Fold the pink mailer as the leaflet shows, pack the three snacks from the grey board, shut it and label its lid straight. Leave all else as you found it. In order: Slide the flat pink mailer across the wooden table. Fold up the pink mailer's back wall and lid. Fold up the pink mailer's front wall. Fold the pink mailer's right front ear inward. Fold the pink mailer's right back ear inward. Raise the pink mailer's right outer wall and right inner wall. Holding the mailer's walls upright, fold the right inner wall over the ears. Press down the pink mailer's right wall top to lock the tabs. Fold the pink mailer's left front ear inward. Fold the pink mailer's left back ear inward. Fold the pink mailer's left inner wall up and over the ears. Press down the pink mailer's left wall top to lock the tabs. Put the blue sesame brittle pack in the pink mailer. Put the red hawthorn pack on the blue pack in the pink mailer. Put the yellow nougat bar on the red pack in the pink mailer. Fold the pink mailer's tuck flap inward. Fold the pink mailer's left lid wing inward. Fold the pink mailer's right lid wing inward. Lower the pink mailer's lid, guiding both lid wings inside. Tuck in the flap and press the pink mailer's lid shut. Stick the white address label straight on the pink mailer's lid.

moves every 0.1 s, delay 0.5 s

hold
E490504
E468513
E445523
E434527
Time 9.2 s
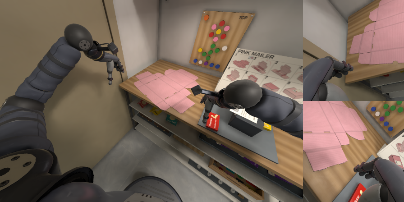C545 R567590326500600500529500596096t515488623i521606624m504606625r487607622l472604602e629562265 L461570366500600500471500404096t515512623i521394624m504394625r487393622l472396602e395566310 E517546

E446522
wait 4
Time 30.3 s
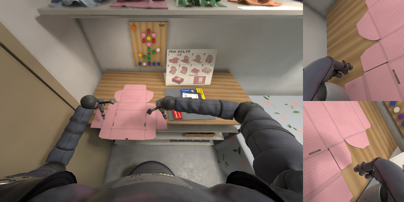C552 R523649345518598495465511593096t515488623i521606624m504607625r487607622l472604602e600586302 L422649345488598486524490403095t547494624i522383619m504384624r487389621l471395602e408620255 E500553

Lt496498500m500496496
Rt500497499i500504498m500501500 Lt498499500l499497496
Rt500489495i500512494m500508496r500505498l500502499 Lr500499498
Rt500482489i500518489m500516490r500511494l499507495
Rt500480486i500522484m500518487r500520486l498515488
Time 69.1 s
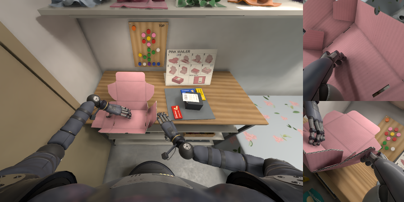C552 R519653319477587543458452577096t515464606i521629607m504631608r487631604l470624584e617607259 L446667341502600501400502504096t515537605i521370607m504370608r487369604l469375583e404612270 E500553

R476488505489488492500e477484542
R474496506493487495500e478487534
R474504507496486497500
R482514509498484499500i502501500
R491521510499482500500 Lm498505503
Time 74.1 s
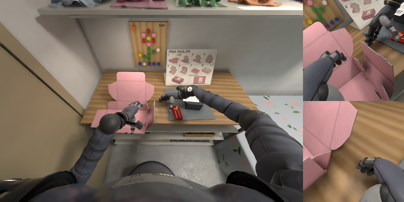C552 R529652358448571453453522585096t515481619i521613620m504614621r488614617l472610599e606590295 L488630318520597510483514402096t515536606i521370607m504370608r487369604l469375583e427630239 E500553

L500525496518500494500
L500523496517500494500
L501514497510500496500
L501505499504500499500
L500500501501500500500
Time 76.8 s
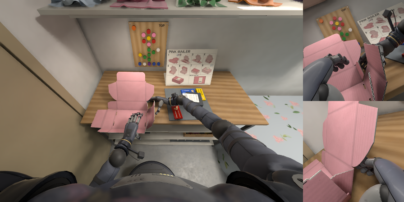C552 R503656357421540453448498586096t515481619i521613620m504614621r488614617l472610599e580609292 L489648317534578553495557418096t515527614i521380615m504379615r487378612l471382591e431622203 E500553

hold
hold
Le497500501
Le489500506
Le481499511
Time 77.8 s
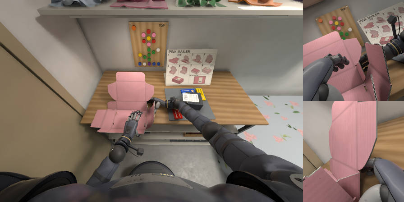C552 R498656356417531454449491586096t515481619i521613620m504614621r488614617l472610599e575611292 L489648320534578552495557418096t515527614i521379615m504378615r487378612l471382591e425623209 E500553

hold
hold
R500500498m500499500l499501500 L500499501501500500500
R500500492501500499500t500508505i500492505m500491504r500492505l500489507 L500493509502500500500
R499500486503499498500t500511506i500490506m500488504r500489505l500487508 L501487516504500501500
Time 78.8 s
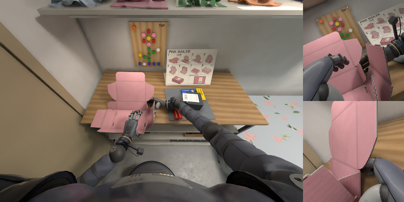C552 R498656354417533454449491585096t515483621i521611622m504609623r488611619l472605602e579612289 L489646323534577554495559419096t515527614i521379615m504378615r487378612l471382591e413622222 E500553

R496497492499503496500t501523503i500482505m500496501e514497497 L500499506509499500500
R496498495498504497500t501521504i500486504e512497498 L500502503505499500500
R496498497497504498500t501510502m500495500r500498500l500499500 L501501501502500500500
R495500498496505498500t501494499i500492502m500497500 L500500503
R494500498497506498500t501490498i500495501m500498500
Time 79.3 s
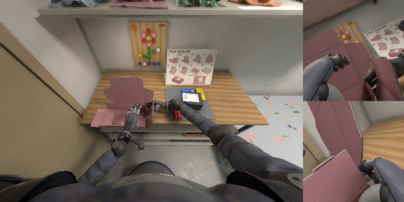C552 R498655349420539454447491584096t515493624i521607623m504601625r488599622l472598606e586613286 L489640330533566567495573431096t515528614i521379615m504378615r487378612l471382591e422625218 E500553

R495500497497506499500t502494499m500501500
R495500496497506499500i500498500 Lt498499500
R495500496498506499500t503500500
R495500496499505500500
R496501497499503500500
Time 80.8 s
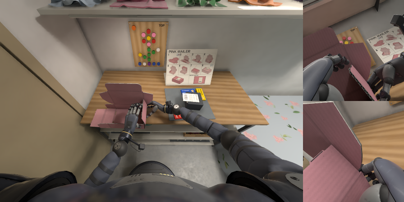C552 R495653348414541470467499594084t511499625i521598627m504599626r488596622l473592608e594612282 L489641331533562571495576435096t515528614i521379615m504378615r487378612l471382591e427626215 E500553

hold
Lt500499500i500505503m500504503r500505503l501503503
L502499505497499501500i500513508m500512508r500512508l501510508
L503500507491500502500i500512508r500512508l501510508
R497502497 L501502507489498503500t501501500i500512507m500512507r500512506l500511508
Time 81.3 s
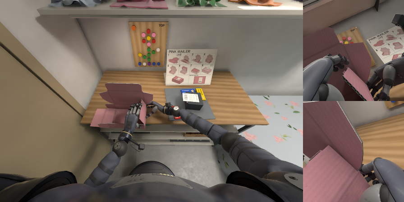C552 R495653348413541473470498595085t513499625i521598627m504599626r488596622l473593608e594613281 L489641331533562571495576435096t515529613i521379615m504378615r487378612l471382591e427626215 E500553

R496501497500500500500 L500507505488495504500t502499501i500506503m500503501r500505503l500505504
L499506502488491504500t502493504i500502500m501500499
L498505500490487504500i499500499
L497505499491485504500t501491504i499502500m501502500r500503500l500503502
L497506499490485505500
L497506500488487505500t501494503m502503502r500503500e526508507
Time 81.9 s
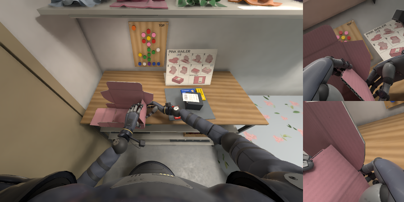C552 R495654348413541473470498595085t513499625i520598627m504599626r488596622l473593608e594613280 L489642332529572563494567426096t514529613i522392623m503390624r487392621l472393600e418626226 E500553

L497507500487488504500t501495502i496504501r500502500l500501501e521506513
L497508500486488503500t501496502e515505518
R498501498500500500500l499503499 L497509499486489502500t501496502i496505502m504500501r500502500l500501501e510504522
L497509499486491501500t501495502i495507502m505501501r500503500l500502501e507503524
R498501498500500500500 L497510499485492500500t501495502e506503525
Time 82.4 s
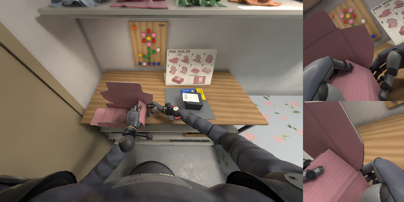C552 R494654348413541474470498595085t514499626i520598626m504599626r488596622l473593608e594613281 L486644332509584554509554416096t514521617i525393624m500392623r487395621l472397603e430630227 E500553

L499510499485494499500m505503501e502501526
R498501498500501500500 L500509500486498498500e495499526
Rt501502501i500498500m500499500r500499500 L500509500487501497500e493498521
L501508500488502496500t502497501i497506502e497498515
L502508500488503495500t501496501i498506502m504503500
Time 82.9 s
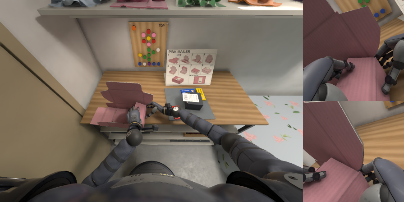C552 R494654348412541474471498596085t514499626i521598626m504599626r488596622l472595607e594613280 L484646331498593537525536410096t514516620i527392624m499392625r487399622l472400605e435632237 E500553

L502506501489505495500t501493502i499507502m503504500r501502500l499500500
L502506501490506495500t502492502i500507502
L502507501491506494500t502491503i500508502m500503500
L502507501491506494500t502490503i501509502m500503500r500502500
L503506501491507494500t502489503i501509502l500499500
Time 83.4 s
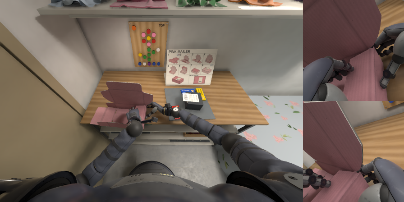C552 R494654348412541475472498596085t514497626i521596627m504598626r488595622l472596607e595613280 L483650331503599516529515405096t514514621i522396625m501396626r487400622l472402605e434631246 E500553

L503506501492508494500t502486503i501509501m500503500r500502500
L503506502492508494500t502488503l501500500
L504507502492509494500l500501500
R498501498 L505508502492512493500t501493501i501503500m500499500r500501500
L506507502493513493500t501498500i501499500m500498500
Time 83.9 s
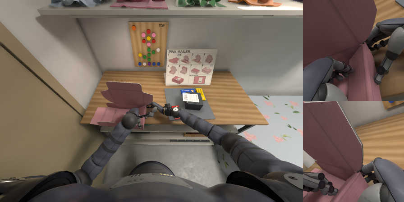C552 R494654348412541475472498596084t514498626i520596627m504598626r488595622l472596607e594613280 L485652331514599499520496402096t514511622i520401626m504400625r488402622l472404606e432630250 E500553

L506506501495512495500
R497501498i501499500 L506506500496509496500
hold
L504505499498504499500t497498501
hold
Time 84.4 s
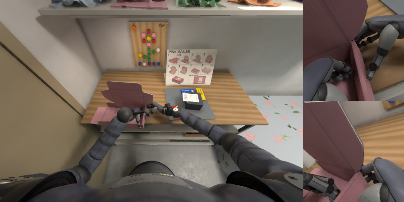C552 R494654348412541476473498596084t514499626i520597627m504598626r488595622l472596607e595613280 L487654331524596483502482402091t516509623i519405626m504402625r488404622l472404606e429629255 E500553

hold
R495502500503498501500 L506506497495507496500
R494503502506498502500 L507507496493510494500
R494505503509499503500 L508508496493512494500
R494506502510500503500 L509508495493512495500
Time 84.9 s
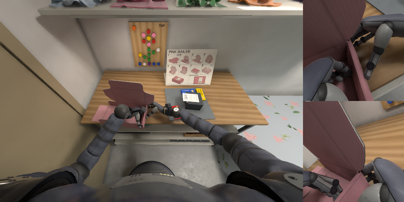C552 R495654348412541476473498596085t514498626i520597627m504598626r488595622l472596607e595613280 L487654331525594479494479402095t518511622i516403625m504400625r488404622l472404606e428628256 E500553

R494505500509501503500 L510507495494511496500
R493505498506502502500t497512503i501502499 L510507494495511498500
R492504498504504501500 L510508494496510499500
R491503498502504501500 L511508493496509498500t498498500i508504502m502500500
Rt498513504i501500500 Lt498500500i509503502
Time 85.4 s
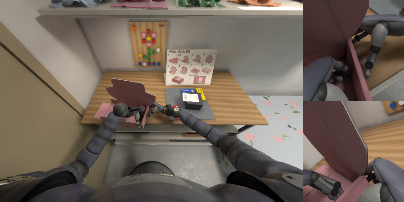C552 R495655349411541479472488595092t516490624i520596627m504598626r488595622l472596607e590618276 L488655331528592471484475405096t517512623i514399624m503400625r488404622l472404606e427627258 E500553

Li509503502m502499500
Lt499499500i509504502m502500500
Lt499495501i509505502m502501500
Lt499492502i509511501m502507500r500503500l500502501
R490503498 L511507493t499491503r500506500l501504502
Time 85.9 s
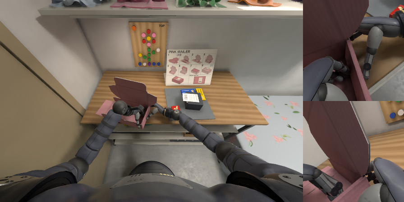C552 R495655350410540484475482595096t516486622i520596627m504598626r488595622l472596607e588620273 L489655331527591468477474406096t516511623i512399624m502399625r488404622l472404606e426627260 E500553

R488503499 L512507493i509511502
R488503499 L513507493
R488503499 L513507492
hold
L511507493
hold
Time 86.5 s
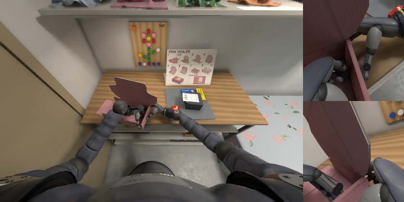C552 R495655350410541484475482595096t516484622i520596627m504598626r488595622l472596607e588620273 L489655331527591468476474406096t515514622i512399623m502403625r488409621l472407608e426627260 E500553

R489503498
hold
hold
hold
hold
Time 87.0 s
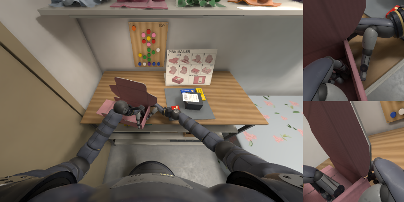C552 R494655350410541483474482595096t516483621i520596627m504598626r488595622l472596607e588620274 L490655330527590467475473407096t513514622i513399623m502404625r488410622l473408608e427627261 E500553

Ri501501499
R489503498 L507506495
R488503499 L508505494
R487503499 L509505494
R486503499 L511505494
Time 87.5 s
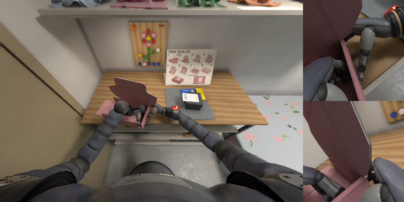C552 R494655350410541483474482595096t516483621i520596627m504598626r488595622l472596607e588620274 L491655330527590465474472407096t513515622i516400624m503406625r488410622l473408608e427627261 E500553

hold
hold
L510506494
hold
hold
R492503496 L506504495t504489504
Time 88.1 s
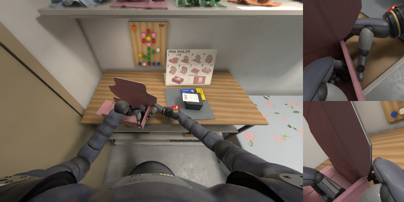C552 R493655351410541483474482595096t515480620i520594627m504598626r488595622l472596607e587620275 L491655330526590466475472407096t511514622i514400624m503406625r488410622l473408608e427627261 E500553

R496502495 L503503496m501500500
R498502496502501502500 L506503497498501499500
R499502498502498501500 L512503496499498499500t502488504i505509502
R500502500501496501500t499514504i500497500 L516503496499496499500t502490503m501499500
R502502500501494501500 L519503496499496499500i505507501
R502502500501494501500e497498507 L518503497499496499500t502492503
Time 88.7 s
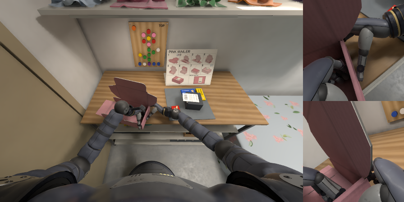C552 R494655350410541483474482595096t515482621i520596627m504598626r488595622l472596607e588620273 L491655329527590465474472408096t513516621i516400624m503406625r488410622l473408608e427627261 E500553

R501501500501494501500 L517503497500496499500
R501501500501494501500 L517502497500496499500t501491503e507502499
R501502500501494501500 L517502497500496499500t502490503i505505502e504500501
R501502500501494501500 L517503498500496498500e503500502
R501502500501494501500t497514504i502499500 L517502498500496498500t502492503m500499500e504500502
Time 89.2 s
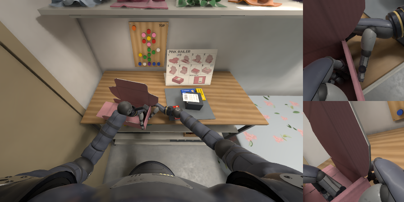C552 R497655349412540474465482592096t516483622i520597627m504598626r488595622l472596607e588618276 L496655329530590467485471406096t514516622i516402624m504405625r488410622l473408608e432628260 E500553

R501501499501494501500 L517502498499496499500t501491503i505506501e504500503
R500501499501494501500 L516502498499496499500t501487504i505508501m500501500e504500504
R498502499 L512503498
Lt502487504i505507502
Lt502489503m501500500
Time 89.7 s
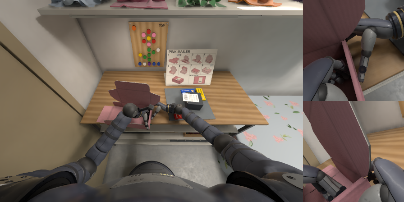C552 R500655349416540464454481587096t516483621i520596627m504598626r488595622l472596607e587616281 L502655330534590472497471404096t514516622i516402624m504405625r488410622l473408608e435629260 E500553

Lt502491503i505506502
hold
R496501498 L504502498t501489503i505508501
R497500498501500501500 L503501498500502499500
R497501499501499501500 L503501499500501499500e496499501
R496501499501497501500 L504501499500499499500e495498504
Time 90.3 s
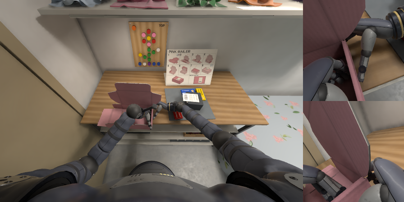C552 R502655349418540459449481584096t516483621i520596627m504598626r488595622l472596607e586615284 L504655330536590474503471404096t514515622i516401624m504405625r488410622l473408608e436628261 E500553

R495501500501496501500t497513504i501497500 L504501500499498499500t501491503i504507502e495497505
R495501500501496501500 L504501500499499499500e496497505
L504501500500500499500t501491503e497498503
R496501499 Lt501491503i504506501
Lt501491503
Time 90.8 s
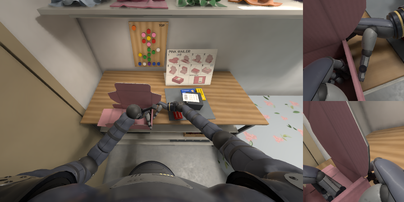C552 R502655349419540458448482583096t515484622i520597627m504598626r488595622l472596607e585614284 L504655330536590475504471404095t514514622i517402624m504405625r488410622l473408608e434628262 E500553

Lt501491503i504505501
R497501499501500500500t499509503i501500500 Lt501491503m500499500
R498501499501500497500t500503501 L502501498t501492503i504502502m500497501r500496500l500497499
R500500499501500493500t500499500i500501500m500501500r500501500l500501500 L500501497t501494502i502499501m500493500r500491500l499492497
R501499499500500490500t500497499i500502500m500503500r500503500l500502499 L499501496t500495502i502498501m500491500r500486500l500491496
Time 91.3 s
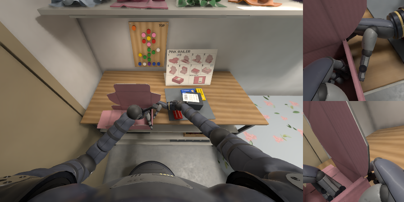C552 R501655349421540454444481581096t515484622i520597627m504598626r488595622l472596607e584614286 L504655330538590476508471405096t514516622i517402624m504405625r488410622l473408608e433628263 E500553

R503499499500500490500t500496498i500503499m500504500r500504500l500503498 L497501495i502495500l500492496
R506499500 L495500491i503496500r500493500l500494497
R508499501500500498500t500501500i500502499m500502500r500502500 L494499489t498496501i503497499
R511498502500500497500t500501501 L493495491
R514497501500500494500 L491489494t499500500
